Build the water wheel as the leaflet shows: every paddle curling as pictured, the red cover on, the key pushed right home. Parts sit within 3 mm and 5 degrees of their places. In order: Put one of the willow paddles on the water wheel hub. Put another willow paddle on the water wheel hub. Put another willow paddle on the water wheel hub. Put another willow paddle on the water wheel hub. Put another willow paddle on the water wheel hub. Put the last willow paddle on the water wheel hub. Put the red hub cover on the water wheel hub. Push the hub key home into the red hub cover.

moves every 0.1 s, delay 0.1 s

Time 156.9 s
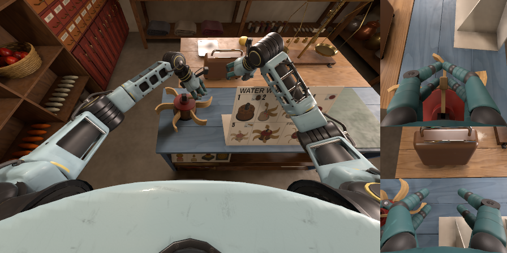C563 R556606371500582557600500500052t519466631i519534631m481535631r481466631e597591283 L518628361555583505508500400000t519504630i519491630m481486631r481515631e438583300

Li500503499
R498500499
hold
hold
R499499499
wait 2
L498500499
L495501498500500499500
L493501498
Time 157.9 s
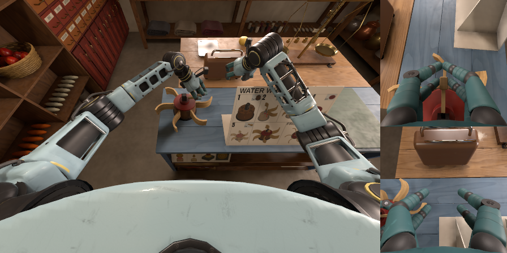C563 R555606371500582557600500500052t519466631i519534631m481535631r481466631e597591283 L518628361555583505508500400000t519504630i519491630m481486631r481515631e438584300

L492500498
L493499498
L493500498
L494500498
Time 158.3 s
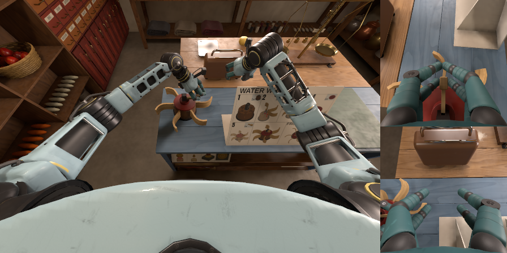C563 R555606371500582557600500500052t519466631i519534631m481535631r481466631e597591283 L516629361556583505508500400000t519504630i519491630m481486631r481515631e436584299

hold
Li500504499
hold
L500499499
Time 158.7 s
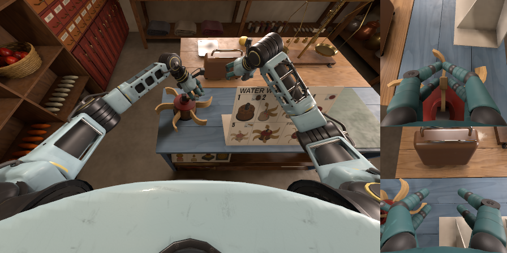C563 R555606371500582557600500500052t519466631i519534631m481535631r481466631e597591283 L515629361556583505508500400000t519504630i519491630m481486631r481515631e435584299

hold
L496499499
L490500498
L484500498
L481500498
L480499498
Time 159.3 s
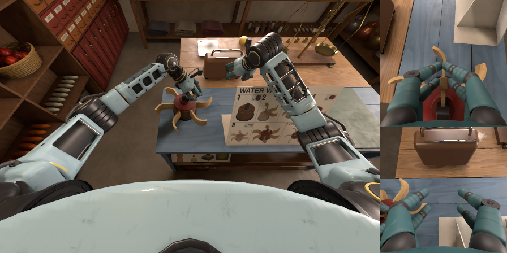C563 R555606371500582557600500500052t519466631i519534631m481535631r481466631e597591283 L512629361556583505508500400000t519504630i519491630m481486631r481515631e433585299

L481499497
L484499497
L487500498
L491500498
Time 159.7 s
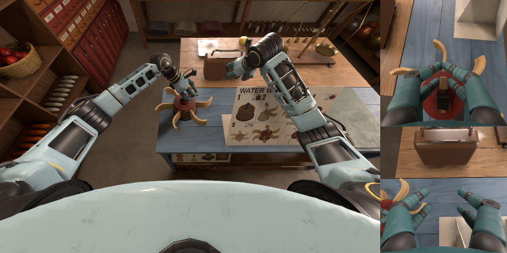C563 R555606371500582557600500500052t519466631i519534631m481535631r481466631e597591283 L506629360556583505508500400000t519504630i519491630m481486631r481515631e428585297

L492500499
L494499498t500501500i500501499m500504499r500496499
Lt500509501i500494500m500499499r500501499
Lt500518501i500486501m500493500r500507500
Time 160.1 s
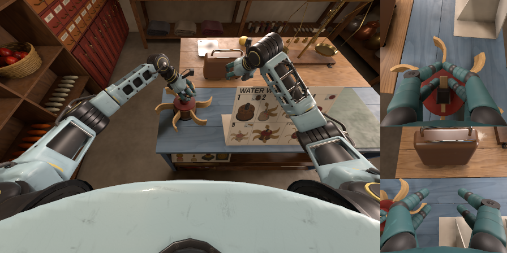C563 R555606371500582557600500500052t519466631i519534631m481535631r481466631e597591283 L504629360556583505508500400000t519505630i519491630m481486631r481515631e426585297

Lt500518501i500484501m500491500r500508500
Lt500512500i500489500m500492500r500507500
Li500495500
Lt500501500m500498500
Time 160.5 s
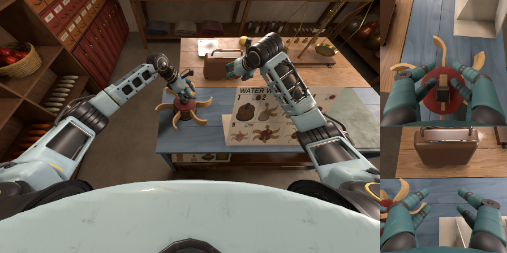C563 R555606371500582557600500500052t519466631i519534631m481535631r481466631e597591283 L503629360556583505508500400032t519524631i519476631m481477631r481522631e426585297

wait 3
L500485499t500499500i500501500
L499470498
L493453492
L486445484500500499500e480488499
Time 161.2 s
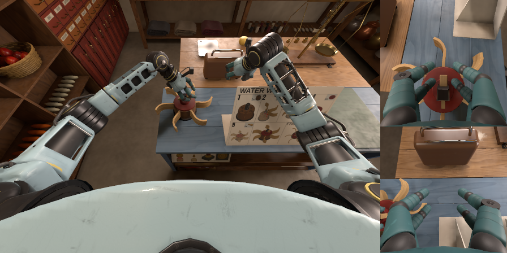C563 R555606371500582557600500500052t519466631i519534631m481535631r481466631e597591283 L504625360556583505508500400032t519524631i519476631m481476631r481524631e425584297

L480442475
L475444470
L475450469500501499500
L477458472499501499500
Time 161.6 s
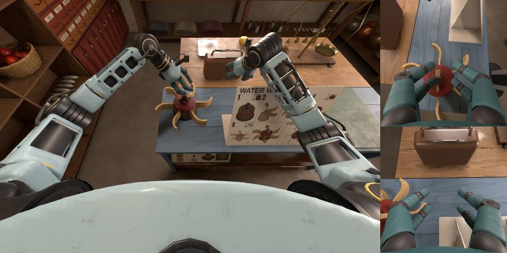C563 R555606371500582557600500500052t519466631i519534631m481535631r481466631e597591283 L498607354556582505508501400031t519524631i519476631m481476631r481524631e417580296

L484472480
hold
hold
hold
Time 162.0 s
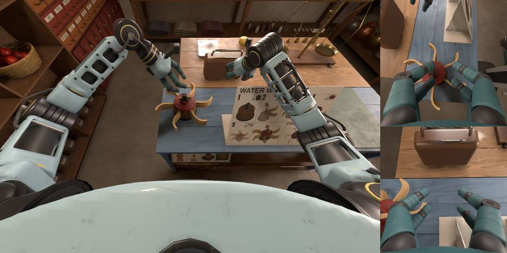C563 R556606371500582557600500500052t519466631i519534631m481535631r481466631e597591283 L492597347557582505508501400031t519524631i519476631m481476631r481524631e410577294

hold
hold
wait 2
L501499499
hold
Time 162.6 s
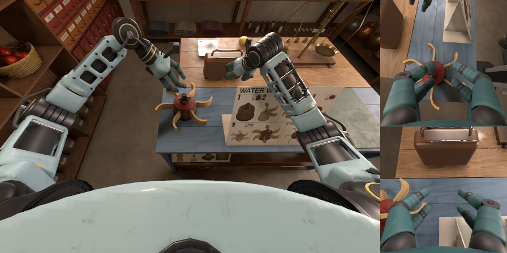C563 R556606371500582557600500500052t519466631i519534631m481535631r481466631e597591283 L492596347557582504508500400031t519524631i519476631m481476631r481524631e410577293

hold
hold
hold
hold
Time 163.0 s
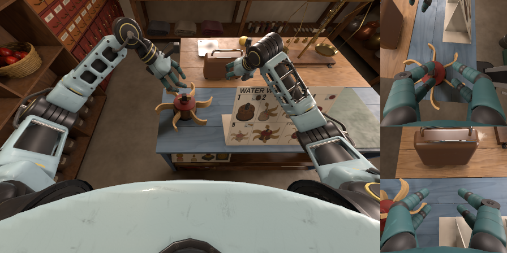C563 R556606371500582557600500500052t519466631i519534631m481535631r481466631e597591283 L493596347557582504508500400031t519524631i519476631m481476631r481524631e410577294

hold
hold
hold
hold
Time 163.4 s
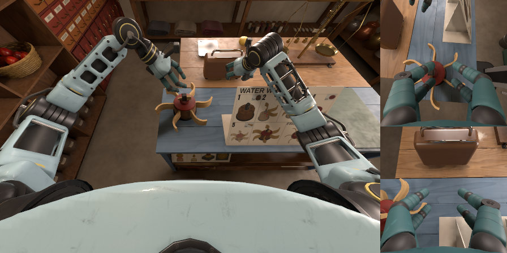C563 R556606371500582557600500500052t519466631i519534631m481535631r481466631e597591283 L493596347557582504508500400031t519524631i519476631m481476631r481524631e410577294

done
